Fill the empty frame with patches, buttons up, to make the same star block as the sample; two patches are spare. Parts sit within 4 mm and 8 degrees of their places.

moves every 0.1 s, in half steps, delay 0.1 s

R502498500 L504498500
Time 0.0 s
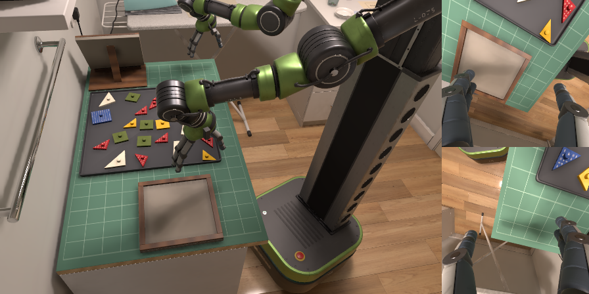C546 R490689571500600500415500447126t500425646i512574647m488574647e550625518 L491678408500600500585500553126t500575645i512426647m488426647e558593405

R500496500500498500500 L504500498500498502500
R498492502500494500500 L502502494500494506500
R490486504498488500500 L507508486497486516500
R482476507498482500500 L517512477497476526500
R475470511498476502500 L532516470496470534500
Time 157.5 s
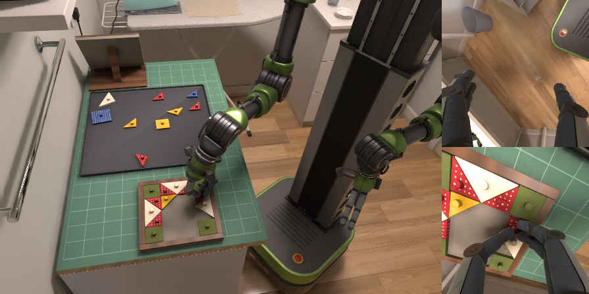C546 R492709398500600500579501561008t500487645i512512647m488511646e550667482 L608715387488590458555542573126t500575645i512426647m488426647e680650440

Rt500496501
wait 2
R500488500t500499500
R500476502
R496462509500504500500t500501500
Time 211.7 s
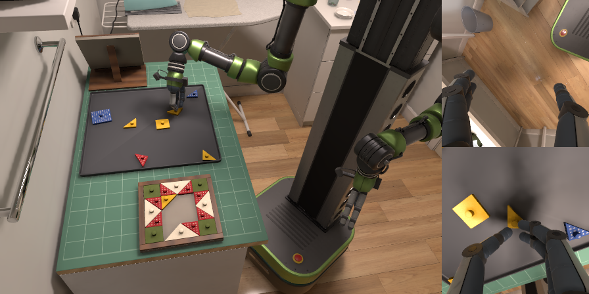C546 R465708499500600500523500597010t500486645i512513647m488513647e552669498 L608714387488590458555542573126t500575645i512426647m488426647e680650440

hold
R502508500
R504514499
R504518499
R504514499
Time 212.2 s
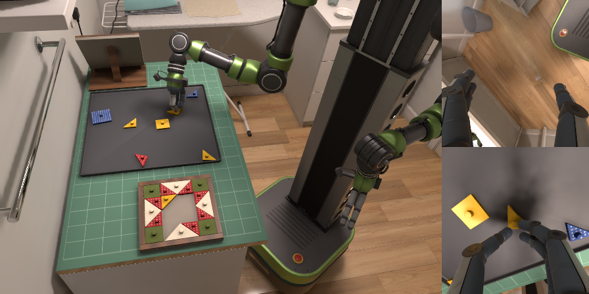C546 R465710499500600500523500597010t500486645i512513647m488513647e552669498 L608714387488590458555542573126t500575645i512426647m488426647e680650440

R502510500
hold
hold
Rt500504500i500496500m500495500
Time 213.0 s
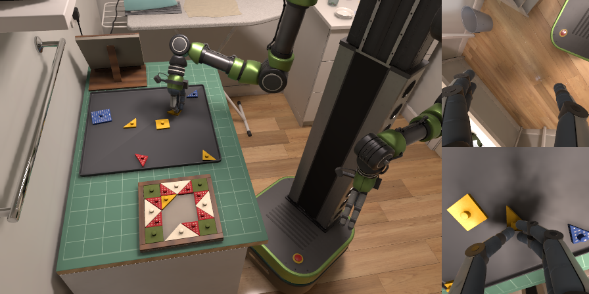C546 R465711499500600500523500597000t500491646i512509647m488508647e552669498 L608714387488590458555542573126t500575645i512426647m488426647e680650440

Rt500502499i500497499m500498499
Rt500503498i500496498m500499498
Rt500501498i500497498
Rt500503499i500495498m500498499
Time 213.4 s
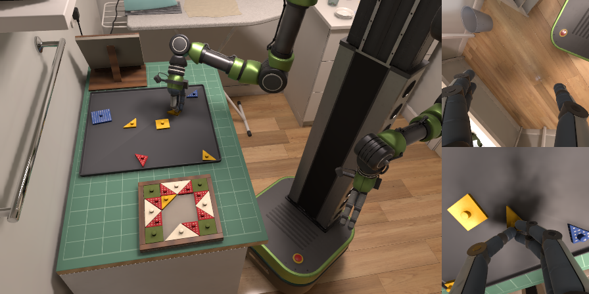C546 R465711499500600500523500597000t500493645i512507646m488505645e552669498 L608714387488590458555542573126t500575645i512426647m488426647e680650440

Ri500496499m500498500
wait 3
Rt500502499i500497499m500499500
Rt500498500i500501500m500504501
Rt500494501i500505500m500507501
Rt500493501i500506500m500509501
Rt500493500i500507500m500506500
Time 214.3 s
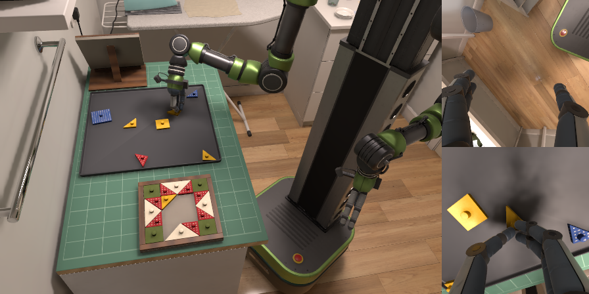C546 R465711499500600500523500597004t500489646i512510647m488509647e552669498 L608714387488590458555542573126t500575645i512426647m488426647e680650440

Rt500497500i500504500
Ri500501500
hold
hold
R498498500
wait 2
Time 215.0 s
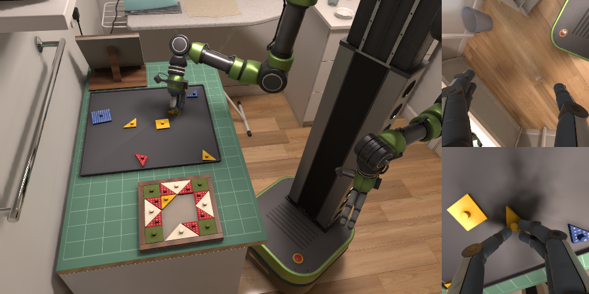C546 R465711499500600500523500597010t500486646i512513647m488513646e552669498 L608714387488590458555542573126t500575645i512426647m488426647e680650440

hold
R500500500t500505500i500495500m500496500
hold
Rt500505500i500495500m500495500
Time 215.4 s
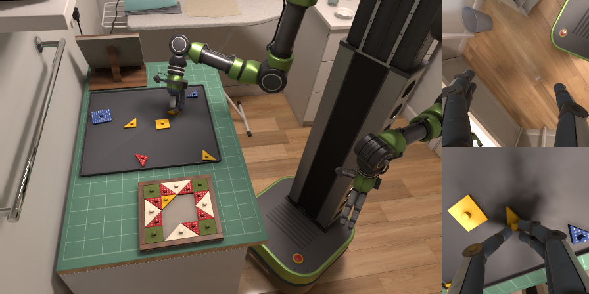C546 R465711499500600500523500597004t500489646i512510647m488510646e552669498 L608714387488590458555542573126t500575645i512426647m488426647e680650440

Rt500505500i500495500m500495500
Rt500500499i500499500m500495500
Rt500503499i500498499m500499500
Rt500504498i500496498m500499499
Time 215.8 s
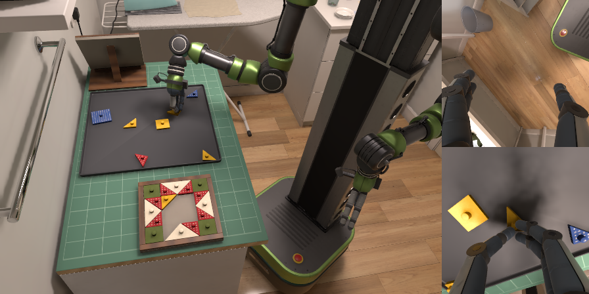C546 R465711499500600500523500597000t500492645i512508647m488506646e552669498 L608714387488590458555542573126t500575645i512426647m488426647e680650440

hold
Rt500504499m500499499
Ri500496499
R502498500t500503499
R502492500
R500482500
R500466500
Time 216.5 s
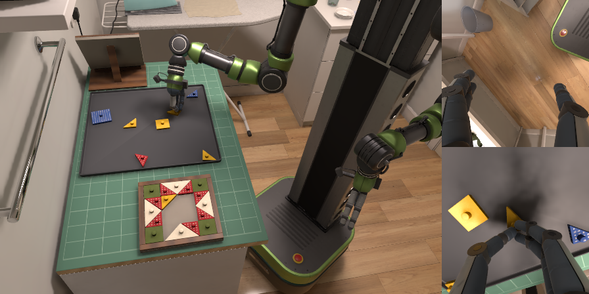C546 R465711499500600500523500597000t500493645i512507647m488505646e552669498 L608714387488590458555542573126t500575645i512426647m488426647e680650440

R500452500
R502450500
R502454500
R502470500
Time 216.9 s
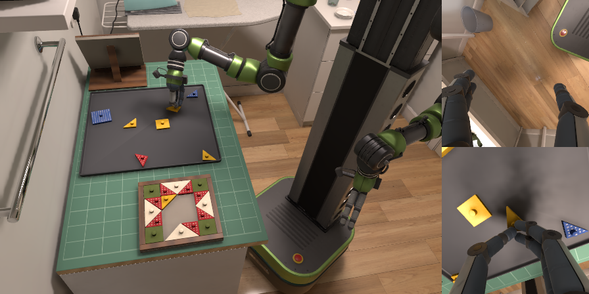C546 R465704499500600500522500597000t500493645i512507647m488505646e551668498 L608714387488590458555542573126t500575645i512426647m488426647e680650440

hold
hold
R500498500
hold
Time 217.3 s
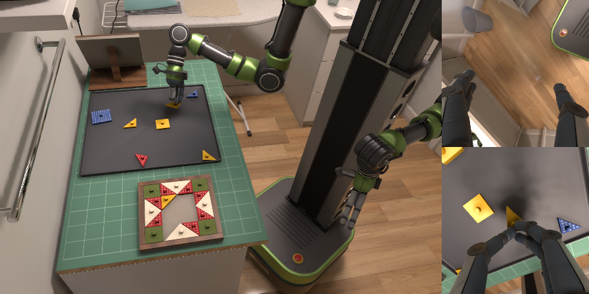C546 R465701499500600500523500597000t500493645i512507647m488505646e550668498 L608714387488590458555542573126t500575645i512426647m488426647e680650440

hold
R502490490500498500500
R504482478500496500500
R509482451500490500500
R517488422500486500500
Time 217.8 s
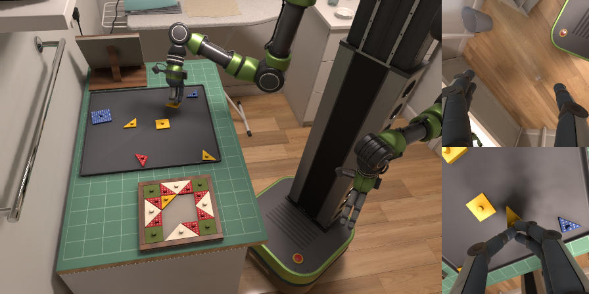C546 R465699496500600500521500598000t500493645i512507647m488505646e550668498 L608714387488590458555542573126t500575645i512426647m488426647e680650440

R524494388500480500500
R529498361500474500500
R532498343500472500500
R534500335500470500500
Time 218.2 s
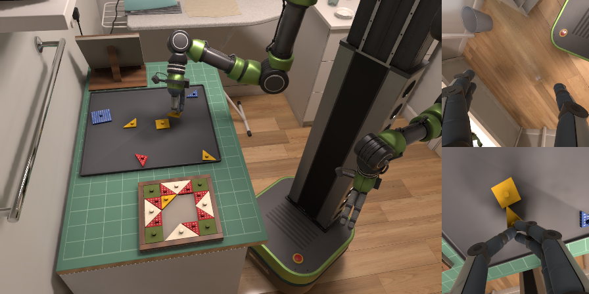C546 R469699476500600501508499600000t500493645i512507647m488505646e552669496 L608714387488590458555542573126t500575645i512426647m488426647e680650440

R535498332498470500500
R535500330498470500500
R535498328498472500500
R533498327498474502500
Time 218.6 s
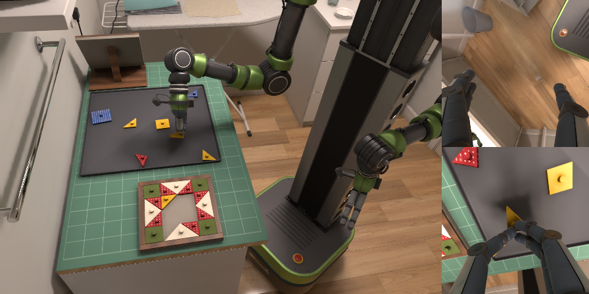C546 R474699450500600501492499600000t500493645i512507647m488505646e550668493 L608714387488590458555542573126t500575645i512426647m488426647e680650440

R533498329498476500500
R535500330496478499500
R535500330496482499500
R535500330496484499500
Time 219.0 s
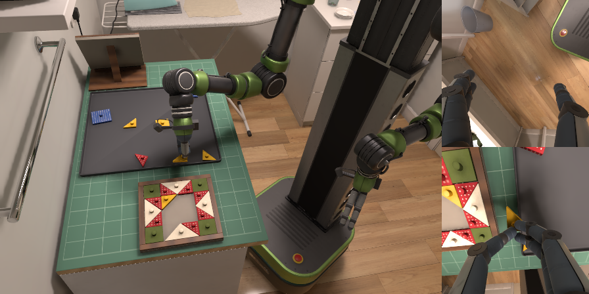C546 R479699423500600501480499598000t500493645i512507647m488505646e544667486 L608714387488590458555542573126t500575645i512426647m488426647e680650440

R533500331498488500500
R531502339498490500500
R528508355498492502500
R527514373
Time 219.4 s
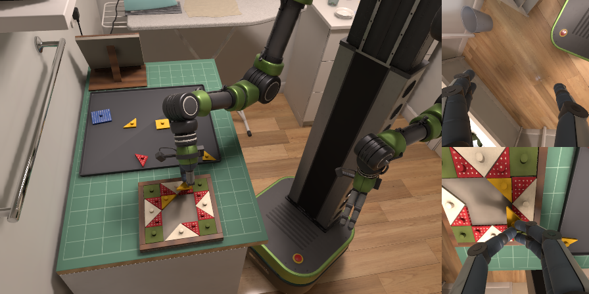C546 R484700397500600501474499596000t500493645i512507647m488505646e538664474 L608714387488590458555541573126t500575645i512426647m488426647e680650440

R521518400
R517518424498498500500
R509514451
R506510471
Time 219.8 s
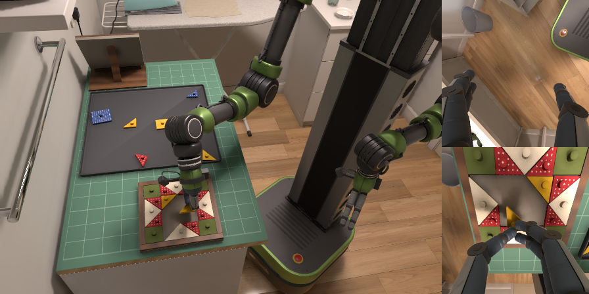C546 R487703383500600501472499596000t500493645i512507647m488505646e535661466 L608714387488590458555541573126t500575645i512426647m488426647e680650440

hold
hold
hold
hold
